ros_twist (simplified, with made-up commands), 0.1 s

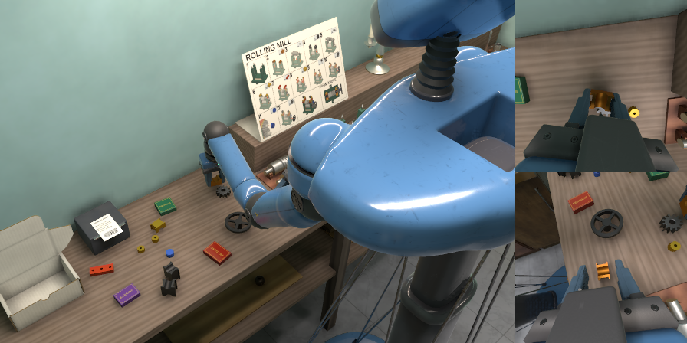R 429 -1 70, 12 67 -73, 99 -17 0, 50. L 660 80 46, 16 -5 -99, -30 -95 0, 37. Base. Camera -411 781 1224, 57 -47 -67, -63 -78 1

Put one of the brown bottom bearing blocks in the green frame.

right_twist: {linear: {x: 0.000, y: 0.000, z: 0.000}, angular: {x: 0.00, y: 0.00, z: 0.00}}
right_gripper: {position: 0.050}
left_twist: {linear: {x: -0.133, y: 0.142, z: 0.029}, angular: {x: -0.01, y: 0.00, z: 0.30}}
left_gripper: {position: 0.000}
cmd_vel: {linear: {x: 0.000, y: 0.000}, angular: {z: 0.00}}
